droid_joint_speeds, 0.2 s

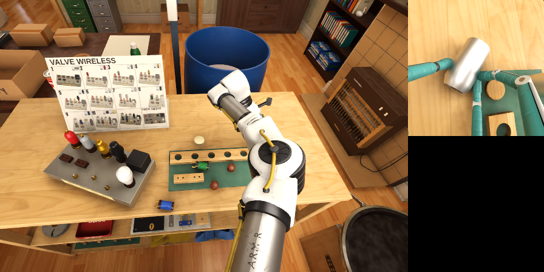R joints 93 60 -114 52 80 -98 -133, 448 -775 29, -48 -34 -81, -58 81 0, 29, tips 0 -49 199, 3 5 198, -5 5 198. Torso joints 330. Base. Camera 185 -302 674, 50 -33 -80, -50 -87 4

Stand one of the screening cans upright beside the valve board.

[0.31, 0.24, 0.16, 0.46, 0.01, -0.20, 0.14, 0.83, 0.000, 0.005, 0.000, -0.017, 0.007, -0.006, -0.001, -0.008, 0.002, 0.000, 0.000, 0.000, 0.00]
